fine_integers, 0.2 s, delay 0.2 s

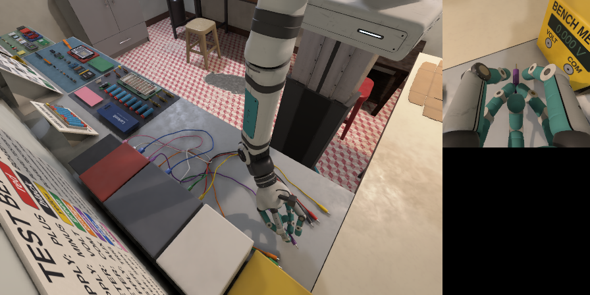R 501 253 52, 22 76 -61, 42 -64 -64, 22, tips 0 -29 147, 27 -9 146, 5 6 146, 12 -17 93, -8 -3 147. Base. Camera 733 250 669, -40 -45 -80, -72 70 -3
50118,25266,5203,-22429,-3902,-4855,2244,0,-2860,14660,2710,-875,14641,467,621,14630,1240,-1730,9297,-812,-343,14666,0,0,0

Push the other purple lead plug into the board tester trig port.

51471,22531,6763,-23087,-442,-6492,2111,0,-2875,14665,2726,-875,14642,342,475,14528,1233,-1726,9321,-600,-168,14542,-6,-1,-1
